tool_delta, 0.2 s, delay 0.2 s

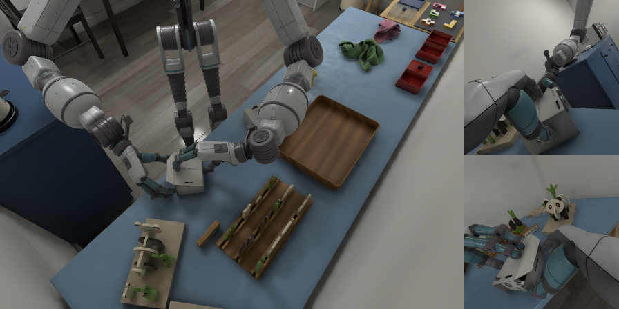R -208 793 442, 81 58 8, 4 8 -100, 90, tips 21 3 153, 30 113 155, 6 113 154. L -129 753 455, -59 81 -7, 80 59 10, 84, tips 22 -5 153, 30 -110 155, 6 -109 154. Base. Camera 1631, 0 83 56, 100 0 0

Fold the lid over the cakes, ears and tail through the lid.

R500500501500500500500t501500500i500500500m500500500 L500500506488500500499t499497500i500500500m501499501 B500500500
